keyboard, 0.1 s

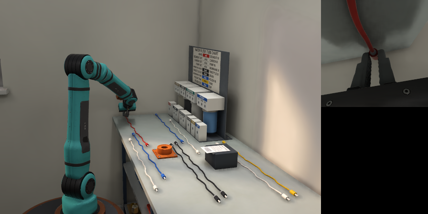R -242 590 2230, -21 70 69, -96 0 -30, 13. Camera 623, 0 24 97, 100 0 0

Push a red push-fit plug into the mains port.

> d10 r14 w3 e4 x13
